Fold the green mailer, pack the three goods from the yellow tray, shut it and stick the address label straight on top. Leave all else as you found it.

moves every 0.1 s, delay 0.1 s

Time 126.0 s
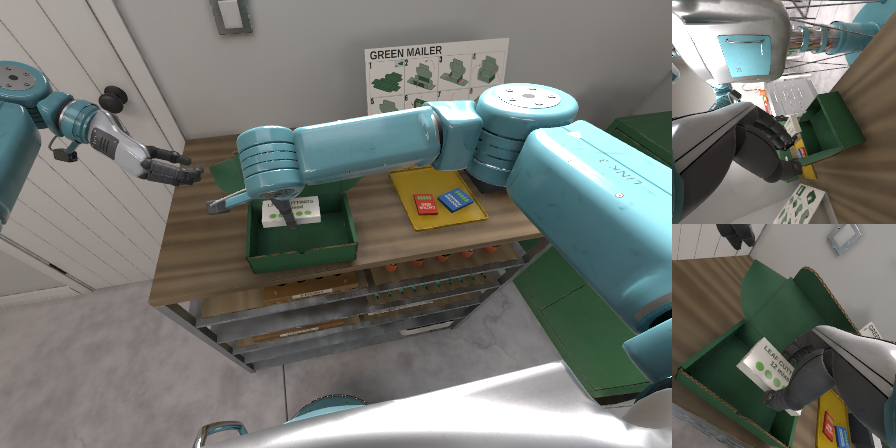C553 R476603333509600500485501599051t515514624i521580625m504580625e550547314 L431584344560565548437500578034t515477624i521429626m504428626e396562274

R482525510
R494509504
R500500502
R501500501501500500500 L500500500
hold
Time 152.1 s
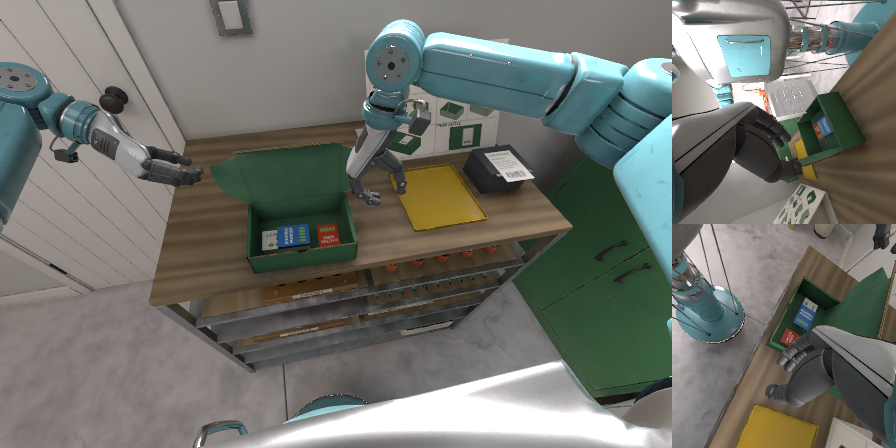C553 R523591334554584492416554499034t515523624i521571625m504572625e582540311 L431584344560565548437500578034t515477624i521429626m504428626e396562274

R508499515494478511500
R507498516495478512500
R505497516496479513500
R504496516496479514500
R503496517498479515500
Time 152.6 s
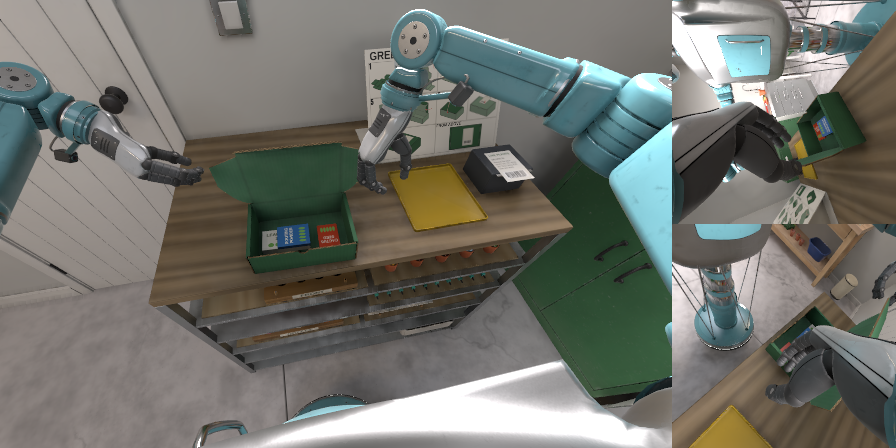C553 R526590342536593501414533461034t515523624i521571625m504572625e583543310 L431584344560565548437500578034t515477624i521429626m504428626e396562274

R503495517499480516500
R502495516501481517500e498501501
R502494516502482517500
R501493516503483518500
R501494515504483518500
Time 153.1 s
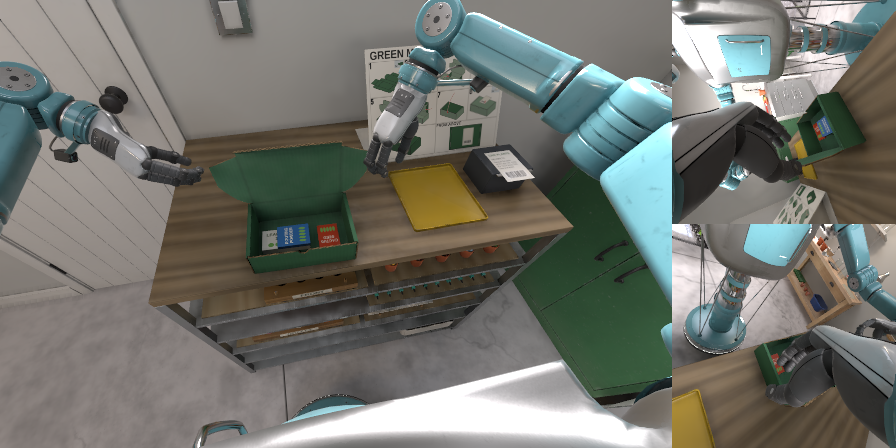C553 R526587351504600508426509433034t515523624i521571625m504572625e581545311 L431584344560565548437500578034t515477624i521429626m504428626e396562274

R501495513505484519500
R500495512506485519500
R500496510508486519500
R500496508509487520500
R501498507509487520500
